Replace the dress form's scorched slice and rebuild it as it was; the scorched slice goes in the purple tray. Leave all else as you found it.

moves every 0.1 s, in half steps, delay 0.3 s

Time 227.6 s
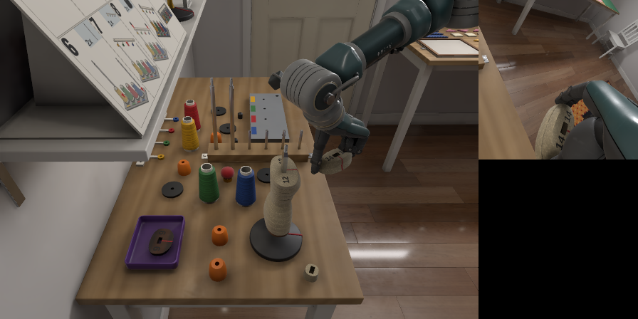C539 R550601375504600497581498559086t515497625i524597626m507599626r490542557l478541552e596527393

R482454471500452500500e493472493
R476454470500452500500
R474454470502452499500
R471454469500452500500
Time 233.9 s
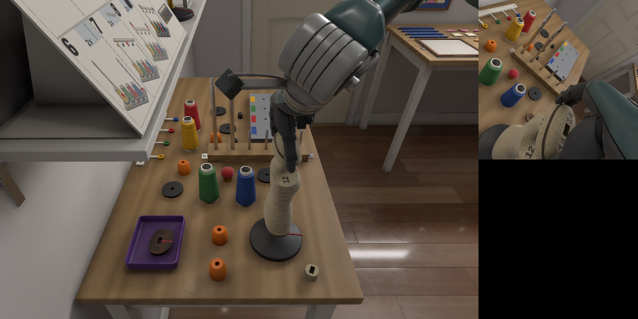C539 R521581359507600501492500600086t515497625i524596626m506599626r490542557l478541552e581514385

hold
hold
hold
R499498496
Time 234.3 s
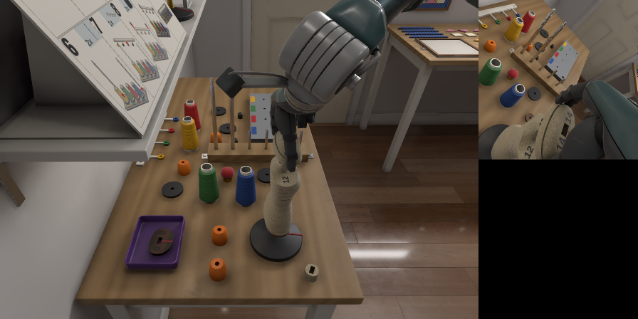C539 R521580359507600501492500600086t516497625i524596626m506599626r490542557l478541552e581514385

R498498497
R498500497
R498500497
hold
R500502497
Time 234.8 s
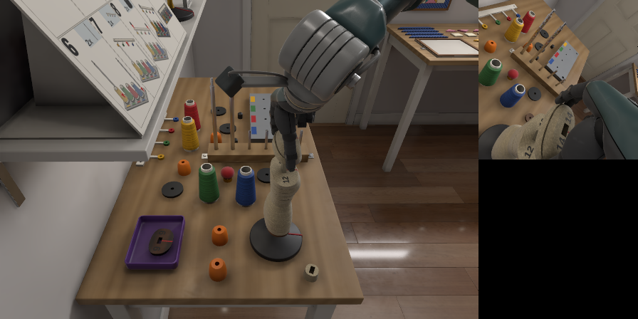C539 R521580359507600501492499600086t516497625i524596626m506599626r490542557l478541552e581514385

hold
R502504499
R503502498t499507501
hold
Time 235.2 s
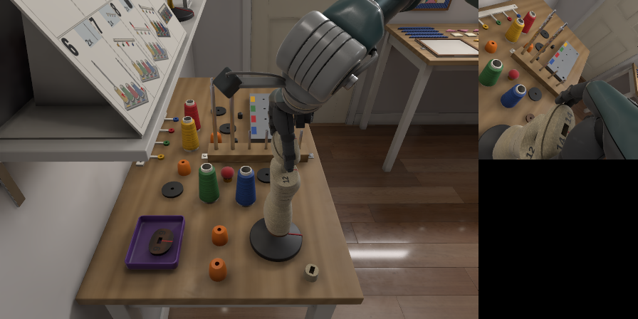C539 R520580358507600501492500600086t516497625i524596626m506599626r490542557l478541552e580514385

R505500497
R506500498
hold
R500498497
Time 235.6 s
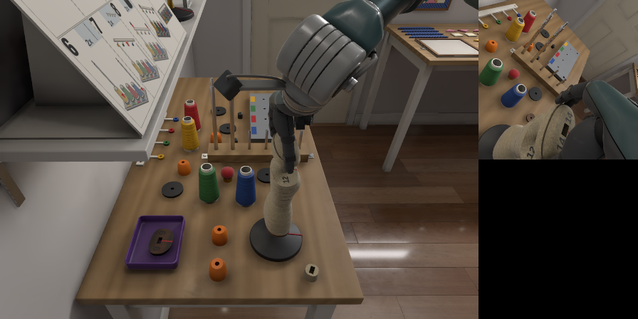C539 R520581358507600501492499600086t515497625i524596626m506599626r490542557l478541552e580514385

hold
hold
hold
hold
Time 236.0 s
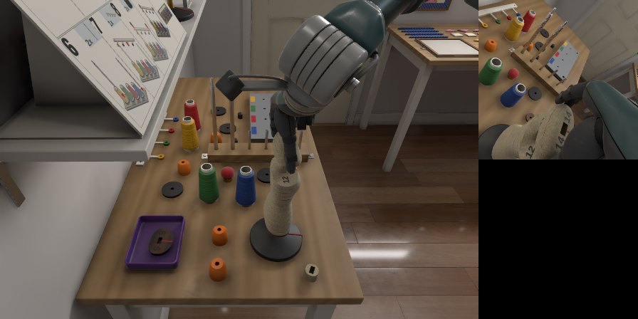C539 R521581359507600501492499600086t515497625i524596626m506599626r490542557l478541552e581514385

R503500498
R503502498
R503504498
R503504498
R503504498
R502504496
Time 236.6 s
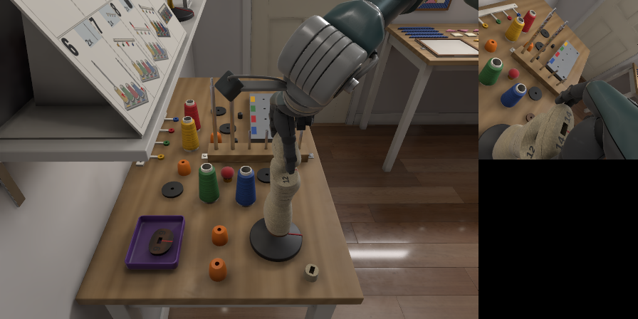C539 R521582359507600501492499600086t515497625i524596626m506599626r490542557l478541552e580514385

R502506496
hold
R502502499
hold
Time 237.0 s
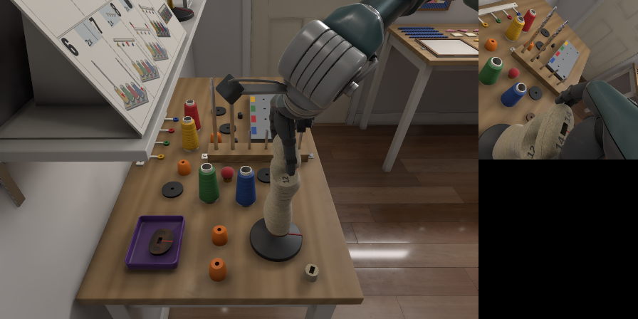C539 R521583359507600501492499600086t515497625i524596626m506599626r490542557l478541552e580515385

hold
hold
R502500496
R502502496
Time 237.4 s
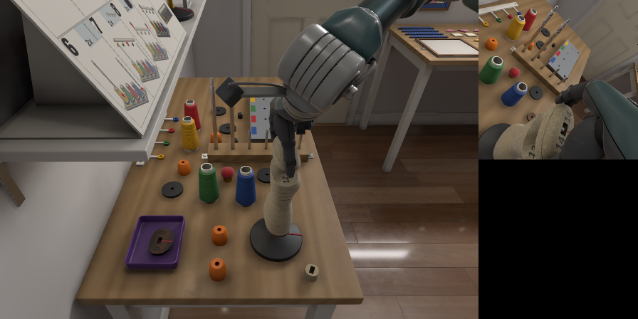C539 R521584359507600501492499600086t515497625i524596626m506599626r490542557l478541552e580515385

R502506496
R500506497
R502506499
R502506499
R503506498
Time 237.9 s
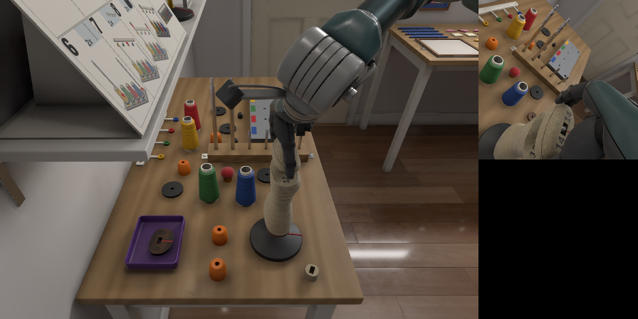C539 R521584358507600501492500600086t515497625i524596626m506599626r490542557l478541552e580515385

R502506496
R502504496
hold
R502500499
